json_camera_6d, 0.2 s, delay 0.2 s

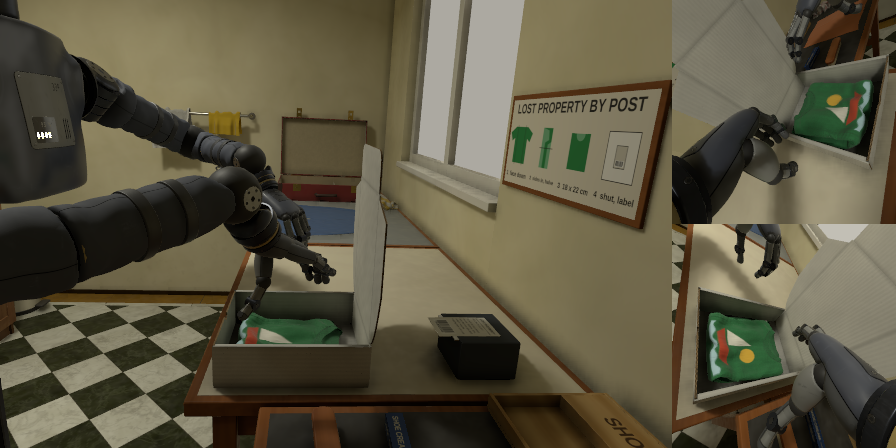R -87 124 698, -1 96 28, 56 -23 80, 96, tips 15 -36 106, 21 130 107, 4 130 108, -12 131 105, -30 124 84. L -119 59 959, 2 98 18, -79 -9 61, 39, tips 14 -20 125, 21 -74 125, 4 -74 125, -12 -74 122, -28 -76 110. Base. Camera 442, 5 -97 -23
{"right": {"position": [-0.087, 0.124, 0.698], "rotation": [-0.830, -0.168, 0.532, 0.558, -0.228, 0.798], "gripper": 0.096, "thumb": [0.015, -0.036, 0.106], "index": [0.021, 0.130, 0.107], "middle": [0.004, 0.130, 0.108], "ring": [-0.012, 0.131, 0.105], "little": [-0.030, 0.124, 0.084]}, "left": {"position": [-0.119, 0.059, 0.959], "rotation": [-0.614, 0.158, -0.773, -0.789, -0.092, 0.608], "gripper": 0.039, "thumb": [0.014, -0.020, 0.125], "index": [0.021, -0.074, 0.125], "middle": [0.004, -0.074, 0.125], "ring": [-0.012, -0.074, 0.122], "little": [-0.028, -0.076, 0.110]}, "base": [0.000, 0.000, 0.000]}

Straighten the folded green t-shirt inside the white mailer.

{"right": {"position": [-0.073, 0.120, 0.734], "rotation": [-0.926, -0.132, 0.353, 0.376, -0.234, 0.897], "gripper": 0.096, "thumb": [0.015, -0.037, 0.106], "index": [0.021, 0.130, 0.107], "middle": [0.004, 0.131, 0.108], "ring": [-0.013, 0.131, 0.105], "little": [-0.031, 0.125, 0.084]}, "left": {"position": [-0.119, 0.059, 0.959], "rotation": [-0.614, 0.158, -0.773, -0.789, -0.092, 0.608], "gripper": 0.039, "thumb": [0.015, -0.020, 0.125], "index": [0.021, -0.074, 0.125], "middle": [0.004, -0.074, 0.125], "ring": [-0.012, -0.074, 0.122], "little": [-0.028, -0.076, 0.110]}, "base": [0.000, 0.000, 0.000]}
